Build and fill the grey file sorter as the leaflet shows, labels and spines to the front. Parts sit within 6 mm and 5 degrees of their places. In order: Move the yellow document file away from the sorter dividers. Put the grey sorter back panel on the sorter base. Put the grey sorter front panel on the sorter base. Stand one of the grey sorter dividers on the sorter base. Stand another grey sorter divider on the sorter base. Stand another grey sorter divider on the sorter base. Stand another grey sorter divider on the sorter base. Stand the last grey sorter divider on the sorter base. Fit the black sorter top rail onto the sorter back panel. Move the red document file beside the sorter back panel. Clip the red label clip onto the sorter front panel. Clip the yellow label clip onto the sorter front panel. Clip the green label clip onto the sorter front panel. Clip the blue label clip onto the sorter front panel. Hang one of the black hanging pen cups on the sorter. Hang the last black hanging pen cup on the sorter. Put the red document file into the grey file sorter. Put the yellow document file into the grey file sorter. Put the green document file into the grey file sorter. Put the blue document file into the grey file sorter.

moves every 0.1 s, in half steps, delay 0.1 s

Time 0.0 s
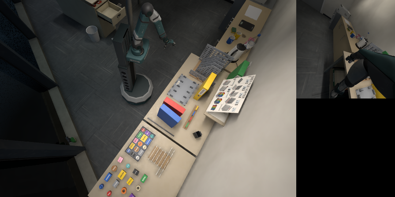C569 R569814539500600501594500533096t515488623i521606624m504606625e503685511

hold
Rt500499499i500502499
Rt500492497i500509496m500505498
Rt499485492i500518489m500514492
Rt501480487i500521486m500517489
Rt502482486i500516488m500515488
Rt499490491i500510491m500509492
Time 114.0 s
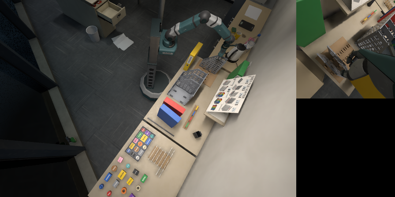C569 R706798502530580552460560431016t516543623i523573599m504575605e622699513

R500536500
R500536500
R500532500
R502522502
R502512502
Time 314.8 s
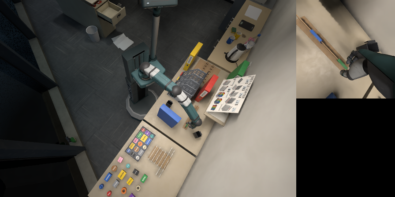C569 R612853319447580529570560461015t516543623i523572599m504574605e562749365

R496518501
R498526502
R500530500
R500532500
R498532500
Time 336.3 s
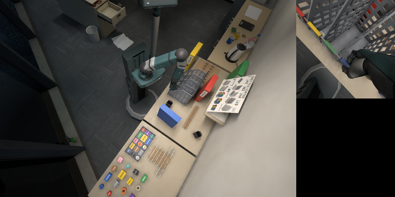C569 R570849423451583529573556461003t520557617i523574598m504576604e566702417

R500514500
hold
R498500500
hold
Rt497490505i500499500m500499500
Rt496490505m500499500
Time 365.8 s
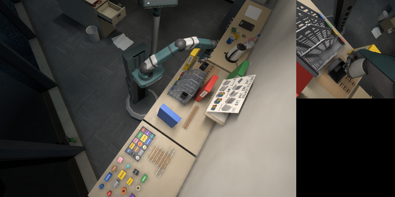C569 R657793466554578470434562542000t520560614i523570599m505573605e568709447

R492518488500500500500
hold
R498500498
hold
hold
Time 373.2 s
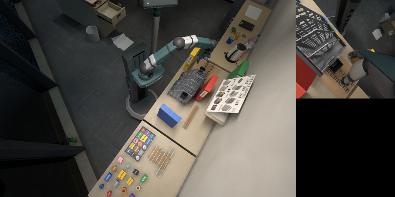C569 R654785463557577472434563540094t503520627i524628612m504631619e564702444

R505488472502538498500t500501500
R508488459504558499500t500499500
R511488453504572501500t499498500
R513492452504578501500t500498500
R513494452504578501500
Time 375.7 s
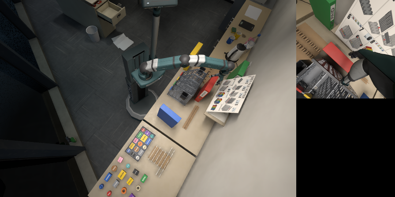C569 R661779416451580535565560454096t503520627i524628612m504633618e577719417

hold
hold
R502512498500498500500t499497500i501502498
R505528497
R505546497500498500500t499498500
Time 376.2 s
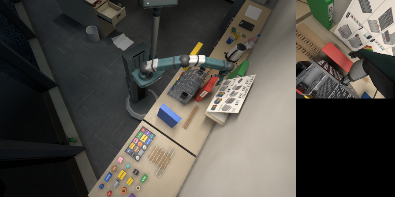C569 R661781416451580535565560453096t503518627i524628612m504633618e577719417

R502558498i500504497
R498562500t500501500
R498558502t500502500
R497550504i500501500
R495542503t500501500
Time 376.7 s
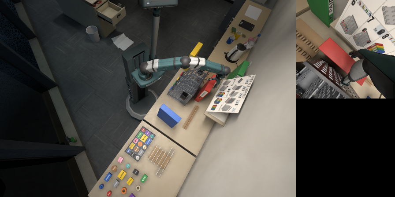C569 R662796416451580535565560454096t502518627i524631610m504633618e579722417

R493528503i500499501
R493516505t500499500
R495506503
hold
Ri500501499
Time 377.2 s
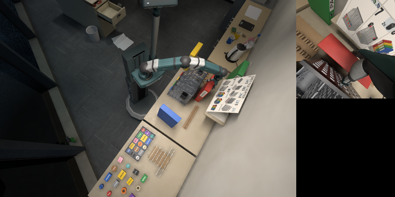C569 R661801416451580535565560454096t502518627i524630611m504633618e579722417

Ri500504497
Rt500497500i501504497
hold
Rt500497500i501503498
Rt503516500i499496503
Rt505524499
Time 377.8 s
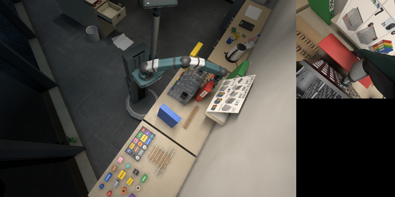C569 R661801416451580535565560454096t502515626i525634608m504633618e579722417

Rt505524498i500502498
Rt505523496i500504497
Rt505520495
Rt504515495i500504497
Rt504512495i501504496
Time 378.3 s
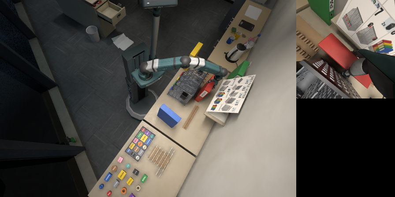C569 R661801416451580535565560454071t509547624i524632609m504633618e579722417

Rt505511495
Ri500501499m499499501
Rt504508497
Rm499498501
R500500502m499497502
hold
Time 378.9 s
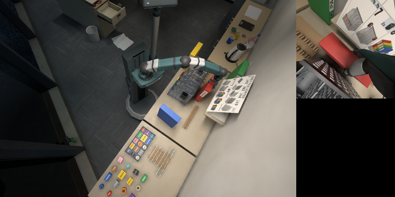C569 R660801416451580535565560454068t512551622i525635606m504634617e579722417

hold
hold
hold
hold
hold
hold
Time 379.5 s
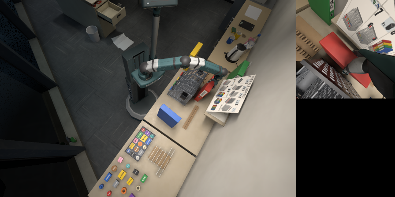C569 R660801417451580535565560454069t512550622i525635606m504633618e579722417

hold
R500492498
R500484498
R500476500
R500476500
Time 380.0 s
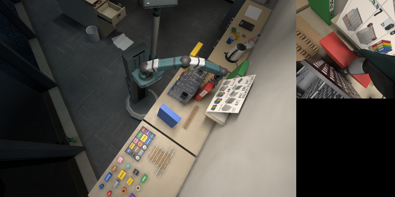C569 R660800416451580535565560454068t514552622i525636606m503633618e579722417

R500480500
hold
hold
hold
hold
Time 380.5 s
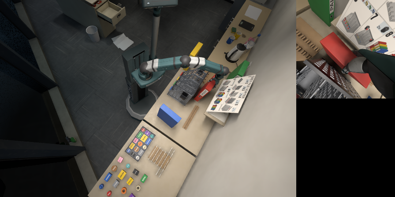C569 R661797417451580535565560454069t515550622i525636605m503633618e578721417

R500490498e500494500
R500478498e500480500
R500464500e500464500
R498452500e500456500
R498446500e498456500
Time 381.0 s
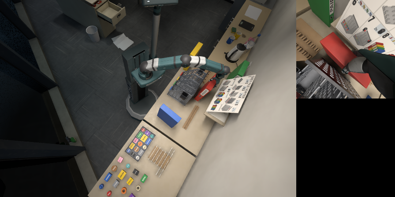C569 R661793416451580535565560454069t515551622i525636605m503633618e578717417

R500452498e498460500
R500458500e500460500
R500458500e500458500
R500456500e500458500
R498454500e500458500
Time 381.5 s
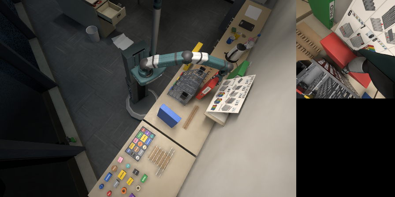C569 R661782416451580535565560454069t515551622i525636605m503633618e578706417

R498458500e500460500
R500462498e500462500
R500460498e500460500
R500460500e500458500
R498458500e500458500
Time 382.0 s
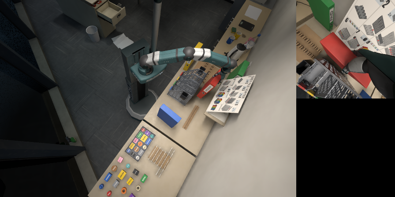C569 R661771416451580535565560454069t515551622i525636605m503633618e578696417

R498458500e500460500
R500462500e500462500
R500472500e502464500
R500484500e502478500
hold
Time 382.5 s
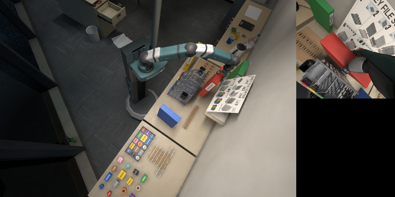C569 R661761417451580535565560454069t515551622i525636605m503633618e578686417

hold
hold
R498496498
hold
R498488500
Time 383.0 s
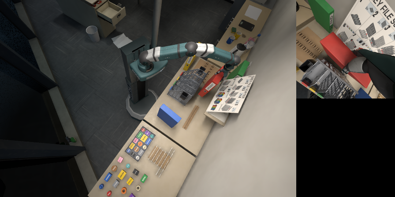C569 R661761416451580535565560454069t515551622i525636605m503633618e578685417

R500478500
R498466500
R498456500
R498442498500502498500
R498432498
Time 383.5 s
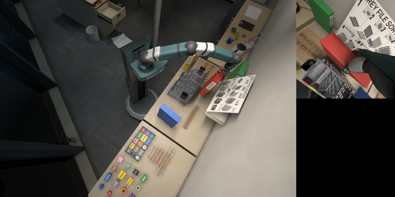C569 R660757416451580535565560454069t515551622i525636605m503633618e577683417

R496422497500504500500
R495412495500508500500
R489402492500514498500
R483394491500520498500
R475396491500534498500
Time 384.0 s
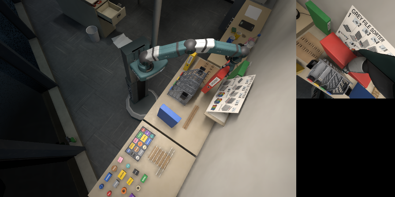C569 R660735416454580538562560449069t515551622i525636605m503633618e574678417

R468410496500548498500
R466438506500556498500
R466466518500558498500
R470488533501558496500
R473498550501560496500
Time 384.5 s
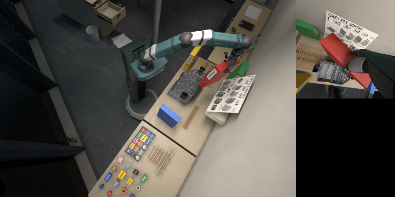C569 R653716417475580554536559428069t515551622i525636605m503633618e563664418

R473502568502560498500
R473502582502560498500
R472500597502556498500
R469496604502554498500
R468496598502548500500
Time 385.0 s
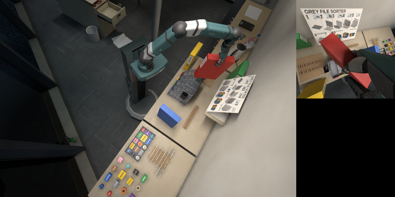C569 R647717437509580560495561421069t515551622i525636605m503633618e551653426

R464498585502542502500
R463506568502536502500
R462512554500530502500
R465516536499522504500
R472520521499516504500
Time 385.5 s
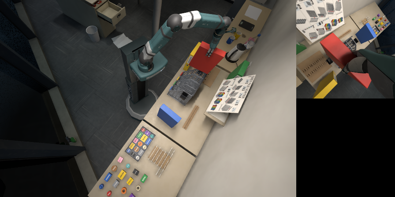C569 R640718457529579555467562429069t515551622i525636605m503633618e543648433

R482520509500510502500
R492514501
R496506499
hold
hold
